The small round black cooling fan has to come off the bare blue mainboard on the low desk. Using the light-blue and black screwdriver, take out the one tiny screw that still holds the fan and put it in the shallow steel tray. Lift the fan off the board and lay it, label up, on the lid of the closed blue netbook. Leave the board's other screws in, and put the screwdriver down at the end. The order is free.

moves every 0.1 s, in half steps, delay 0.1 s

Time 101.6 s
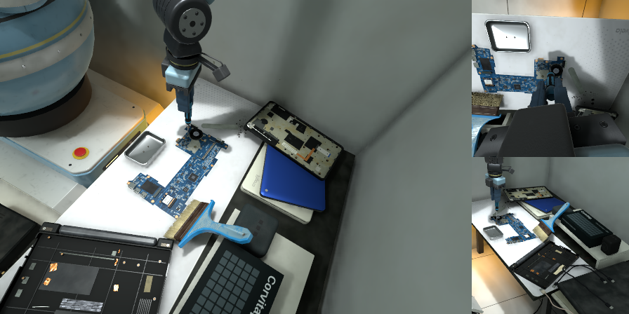C556 R489616363503600499521500598017e515453390

hold
hold
R500496500
R500492500500508500500
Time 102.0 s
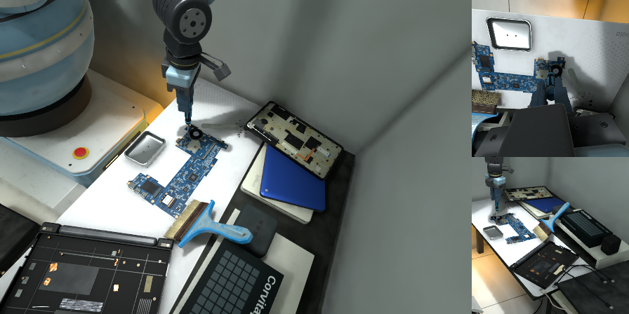C556 R489616363503600499519500598017e515454391

R501490502500546500500
R502490504500590500500
R503492505500612500500e485474420
R503494505500616500500
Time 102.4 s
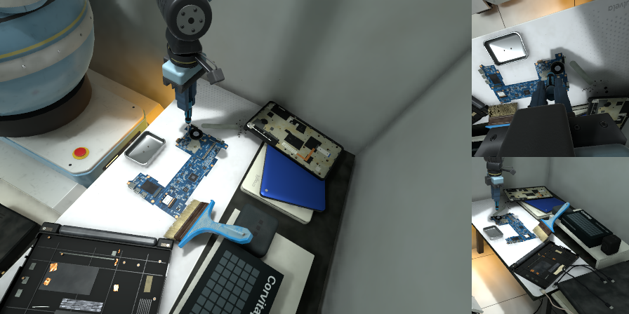C556 R489615363502600498559500581017e514450385

R504496504500616500500
R505498502500616500500
R507498501500614500500
R506496499500614500500
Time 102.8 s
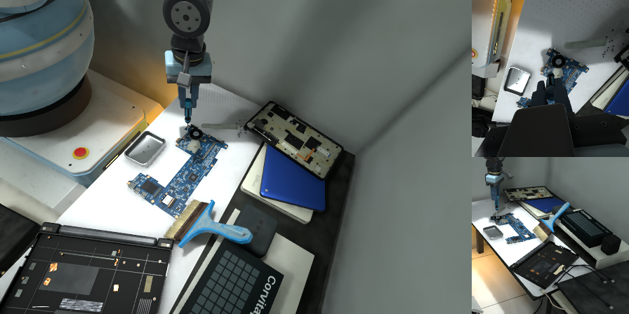C556 R490615364500600497600500508017e511447371

R506496499500616500500e481496436
R505498497500616500500
R504498496502616499500
R503496496502614499500
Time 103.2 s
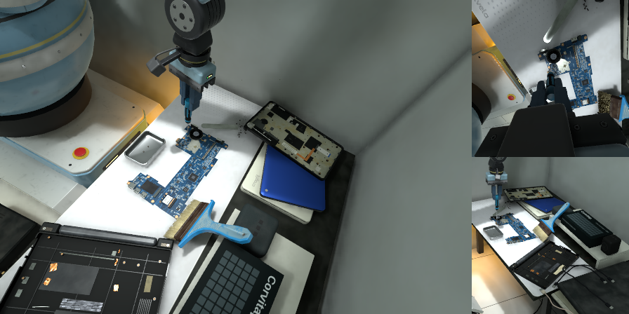C556 R492615364498600498564500423017e506446355

R501496493500614500500
R501498493500616500500
R499498494500616500500e465510421
R499498494500616500500e458514411
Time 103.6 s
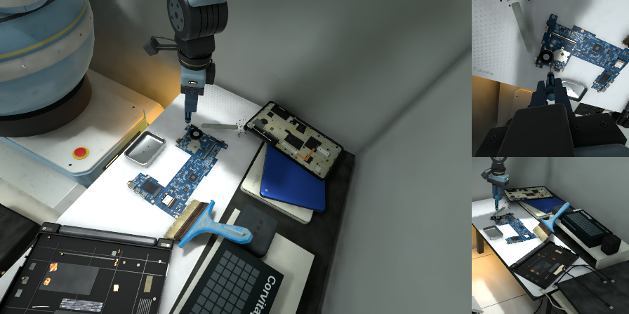C556 R492615362497600500495500400017e502447345

R497496495500616500500e449520402
R495496494500614500500e439528392
R494498496500614500500
R494498496500614500500
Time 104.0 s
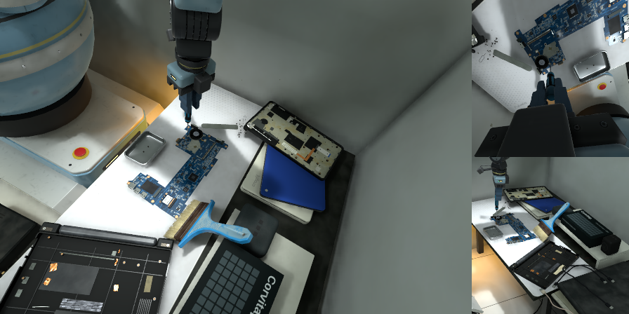C556 R491615361498600502415500447017e488452320

R493498499500610500500e416554390
R493496499499602498500
R494498501499588498500
R496500502501570497500
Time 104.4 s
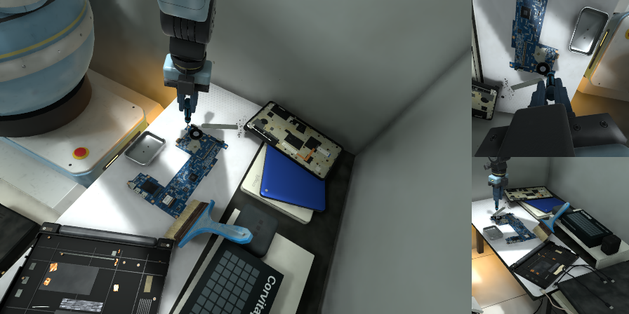C556 R490615361500600503401500511017e476461304

R498502501502540499500
R497500499500514500500e487516487
hold
R498496501
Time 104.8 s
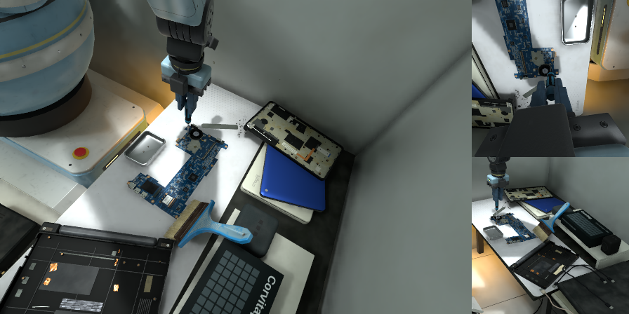C556 R490616361501600503407500536017e468467296

hold
hold
R500500500
R500504500
R500504500
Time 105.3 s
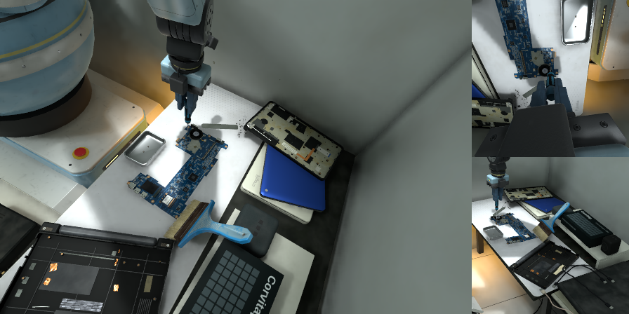C556 R490616361501600503407500536017e468468296

R500504500500498500500
R500502500500488500500
R502502499500474500500
R502502499500462500500
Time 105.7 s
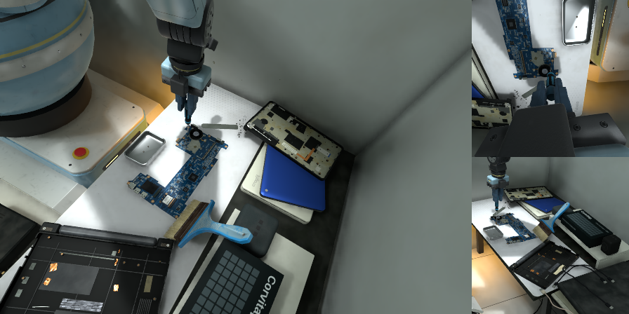C556 R490616361501600503405500530017e470466298

R503502501499454498500e534482532
R503502501499448498500e536480536
R503502501500444500500e542478544
R504502500500442500500
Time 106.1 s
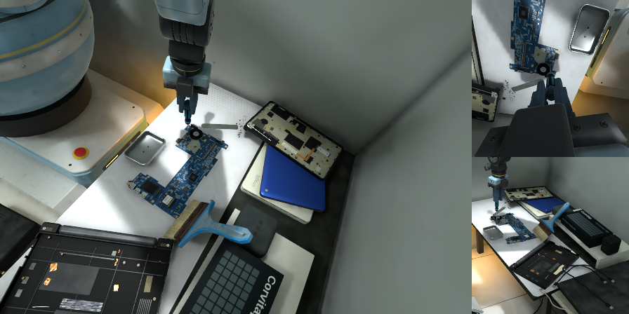C556 R490616361500600503400500496017e478460306

R504502500500440500500
R504502503497436499500
R504502503499432498500e546482560
R504502503499432498500e542484557
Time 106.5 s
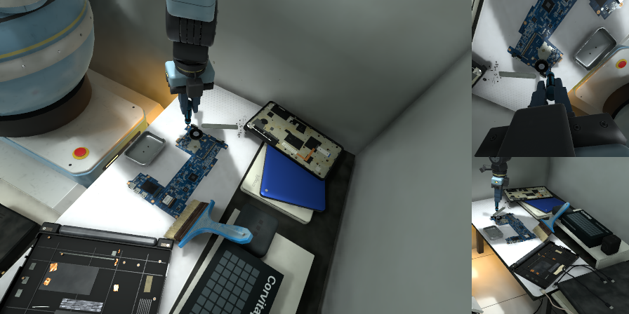C556 R491616361498600503409500459017e486455316

R504502503500432500500e541486560
R504502503499430498500e539490561
R502502504499428498500e536492558
R503502505499426498500e533494557
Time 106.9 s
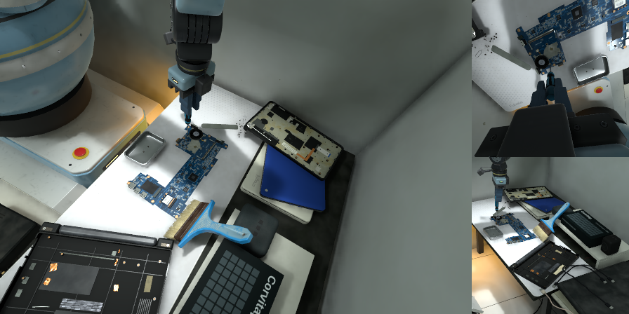C556 R491616361497600502439500421017e495451329

R503502505499422498500e530496556
R503502505499420498500e528498551
R503502505500418500500e523500547
R501502506500416500500e521502543
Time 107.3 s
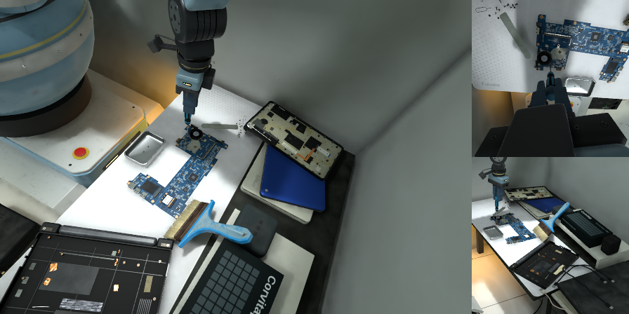C556 R492616362497600500490500401017e501448342

R498502505501416497500e519504542
R498502505501416497500e517504538
R498502505502416499500
R498502505500416500500
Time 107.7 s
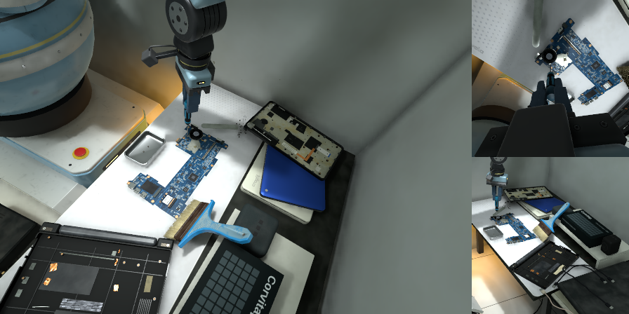C556 R492616363497600498548500412017e506448352

R498502505502416499500
R497502504502416499500
R496502504502416499500
R496502504500416500500
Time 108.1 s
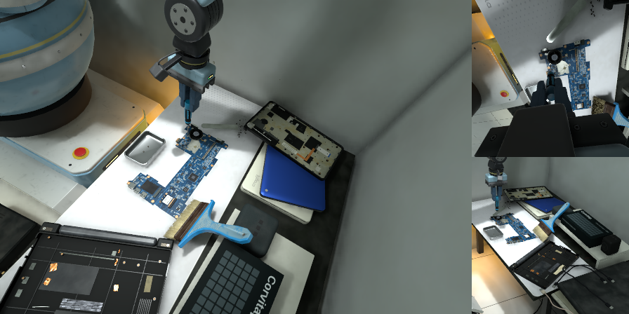C556 R491616364498600497589500455017e509448361

R495502503500416500500
R494502501502414499500e510510529
R496502500502414499500e510512529
R496502500500416500500e511512539
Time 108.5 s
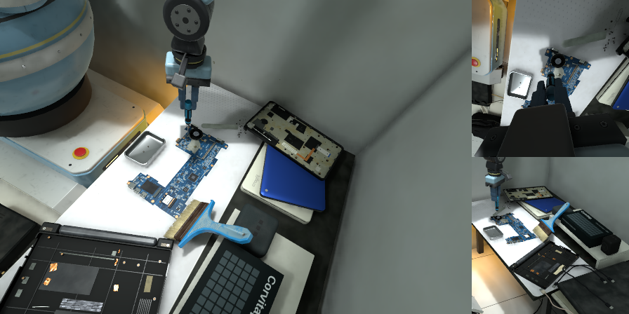C556 R490616364501600497599500515017e511448370

R496502500500416500500
R495502498500416500500
R496502497500418500500
R496502497500422500500
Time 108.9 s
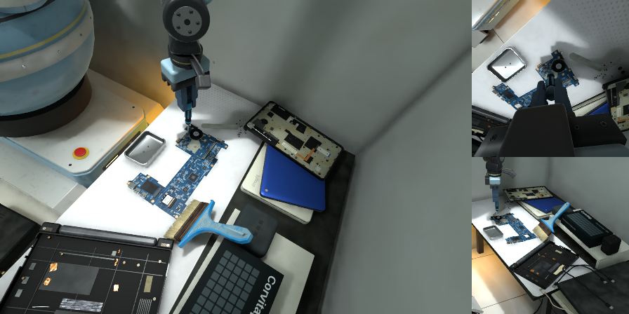C556 R489616364502600498573500568017e513450379

R499502498498430501500
R499502498498442501500
R499502498500454500500
R499502498500472500500
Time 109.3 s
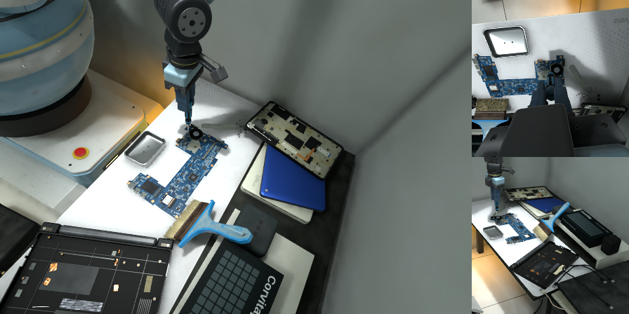C556 R489616363503600499527500596017e515453391

Re503508505
hold
hold
R500496500
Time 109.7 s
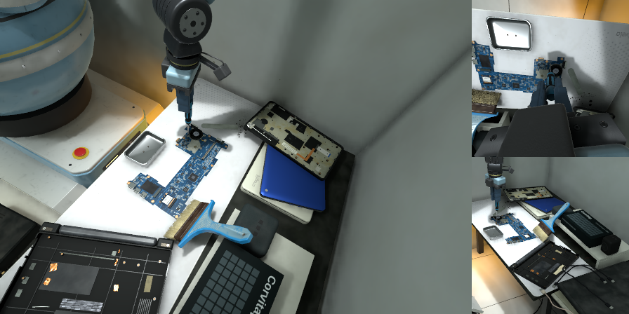C556 R489616363503600500519500598017e515454391

R500492500500508500500
R500490504500548500500
R501490506500592500500
R503492505500614500500
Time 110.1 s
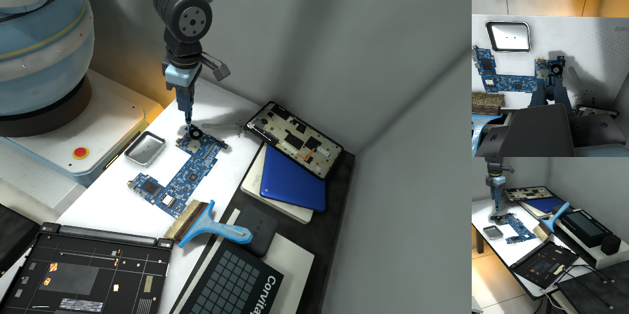C556 R489615363503600499542500591017e514450385

R504496504500618500500
R504498504500618500500
R506496504500618500500e482490428
R507496501502616499500e482490428
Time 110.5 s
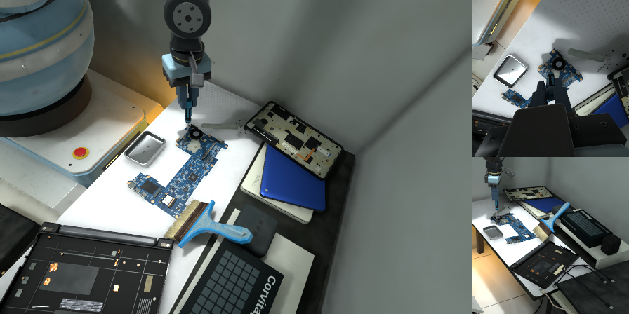C556 R490615364501600497596500527017e511447371

R506496499502616499500e481494436
R505498497500618500500e482498442
R504498496500618500500e482500442
R504498496500618500500e479500439
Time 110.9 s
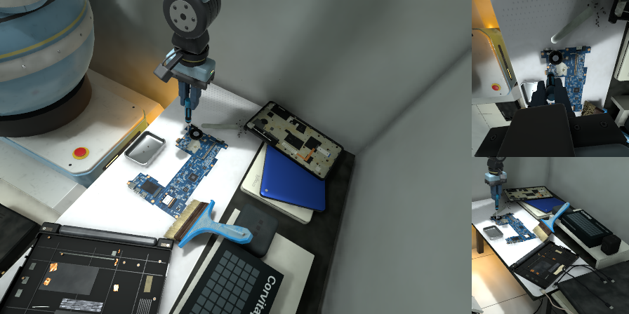C556 R491615364499600497589500454017e508446361

R504496496500618500500
R502496495500618500500
R499498494502616499500
R498498492502616499500e462512414
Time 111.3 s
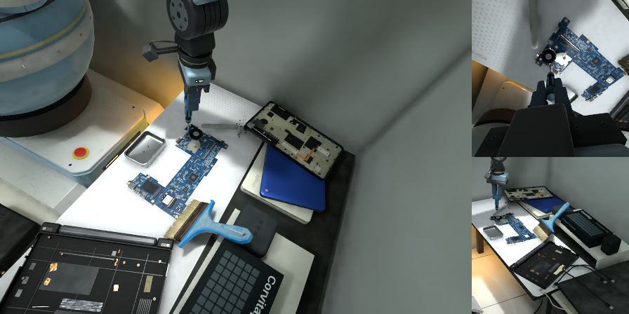C556 R492615363497600499511500401017e502447345

R498496492500618500500e454514409
R497496495500618500500e446522402
R496498496500618500500e437532391
R494498496500616500500e426542383
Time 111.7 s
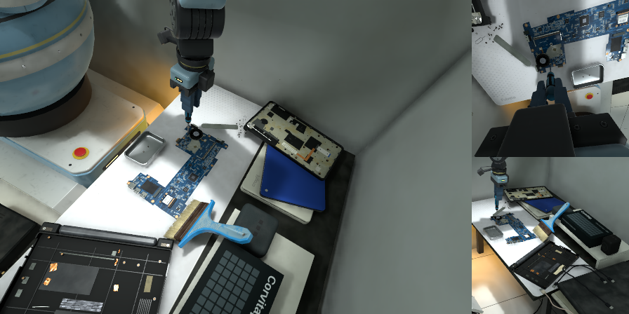C556 R492615362498600502440500420017e495449330

R492496497500616500500
R492498497502610499500
R495498498501602497500e417562405
R496500502499590498500e427560425
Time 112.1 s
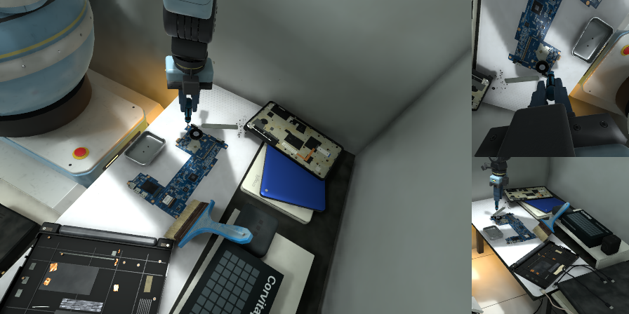C556 R490615361499600503400499492017e479458307

R495500503500572500500e443554444
R496500502500542500500
hold
hold
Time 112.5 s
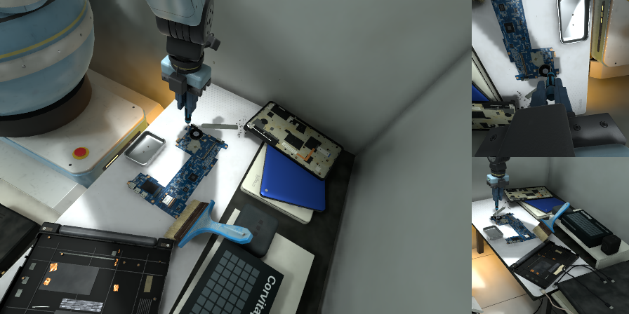C556 R490615361501600503410500543017e466469295

R500496500500500500500
hold
R500498500
R500500500
R498502501
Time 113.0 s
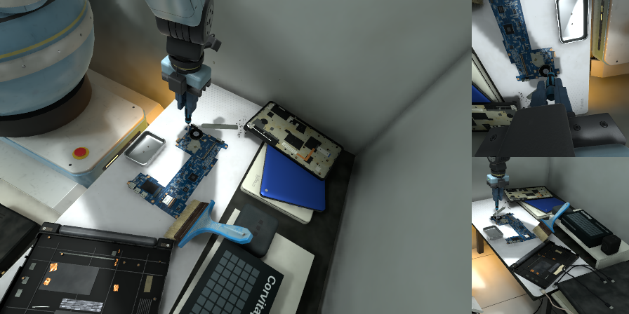C556 R490616361501600503410500544017e466469295

R498504501
R500504500500498500500
R500502500500488500500
R500502500500474500500
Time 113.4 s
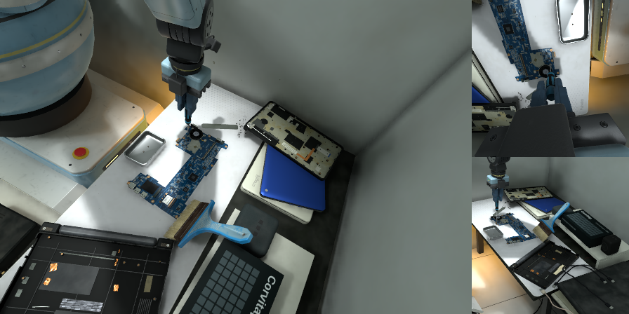C556 R490616361501600503410500543017e467469295

R502502499499464498500
R502502499500456500500e532482529
R503502501500450500500
R503502501500446500500
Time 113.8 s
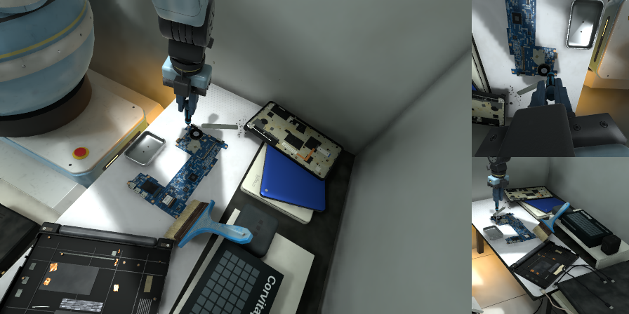C556 R490616361500600503401500516017e472465300

R503502501499444498500
R503502501499442498500
R503502501500438500500e544478552
R504502500500436500500
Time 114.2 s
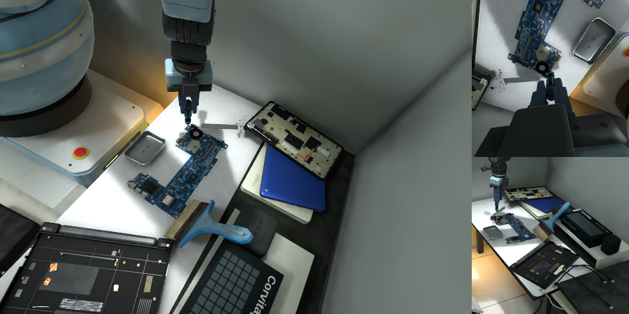C556 R491616361499600503403500476017e481458310

R503502501500436500500
R504502503499434498500
R504502503499432498500
R504502503499432498500
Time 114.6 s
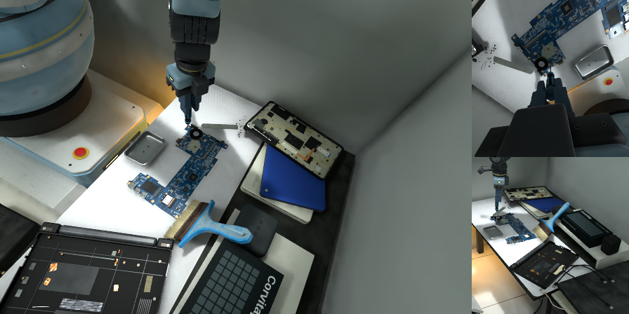C556 R491616361498600503425500434017e490453323

R502502504499430498500e535494556
R502502504499426498500e530496552
R503502505499424498500e528498551
R503502505499422498500e528500551
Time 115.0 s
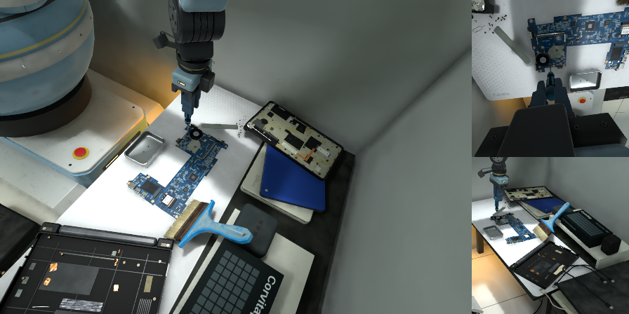C556 R492616362497600501474500403017e500449339

R501502506499420498500e524500548
R500502504499418498500e521502541
R500502504502418499500
R500502504502420499500
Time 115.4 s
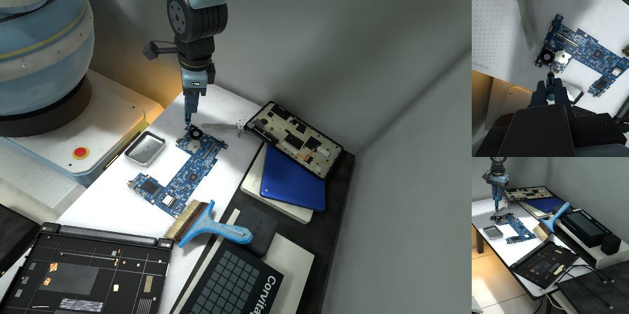C556 R492616363497600499524500403017e504448348

R498502505499420498500
R498502505499420498500
R497502504502420499500
R497502504502420499500
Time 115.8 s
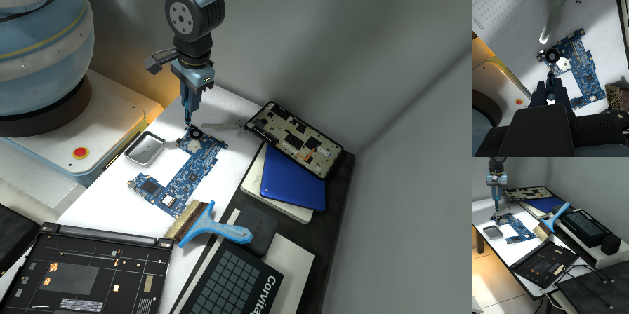C556 R491616364498600497578500438017e508447359

R497502504502420499500
R497502504500418500500e512508532
R495502503502418499500e510510529
R494502501502420499500e510510529
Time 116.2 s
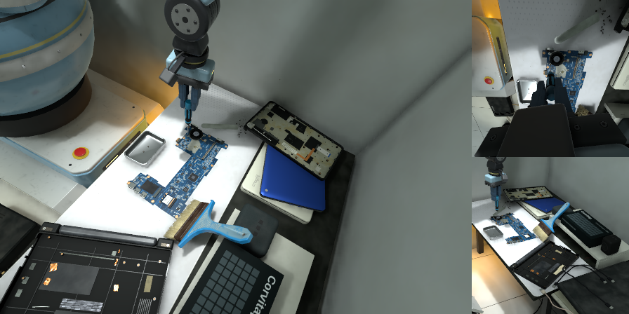C556 R491616364499600497599500484017e510448365

R494502501502420499500
R496502500500420500500
R496502500500420500500
R495502498500420500500
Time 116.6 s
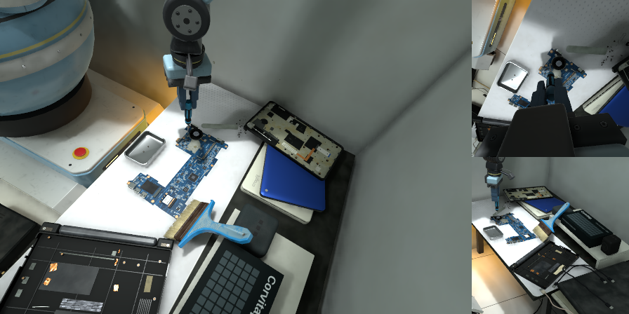C556 R490616364501600497588500547017e512449376

R496502497500418500500e512516541
R496502497500420500500e511518544
R496502497500426500500
R498502496500434500500
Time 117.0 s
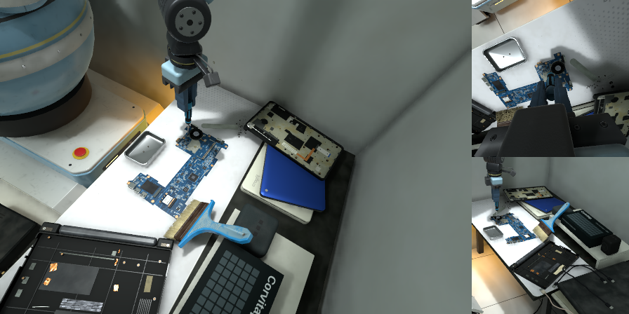C556 R489616363503600499555500583017e514451382

R499502498500444500500
R499502498500456500500
R499502498500474500500
R500502500500490500500
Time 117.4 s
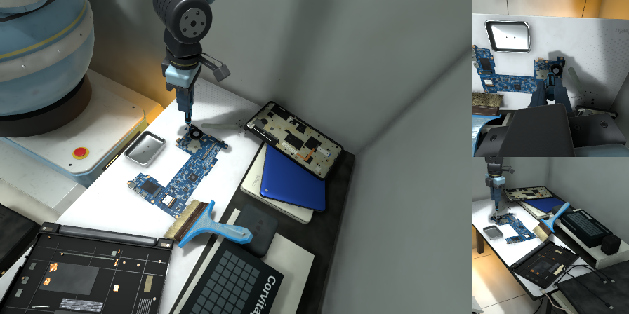C556 R489616363503600500521500598017e515453391

hold
hold
R499496498
R500492500500508500500
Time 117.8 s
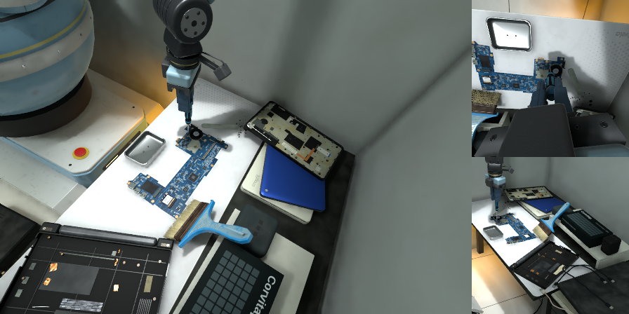C556 R489616363503600500519500598017e515454392

R499490503500548500500
R501490506500592500500
R503494505500616500500e486474418
R504496504500620500500e484480419
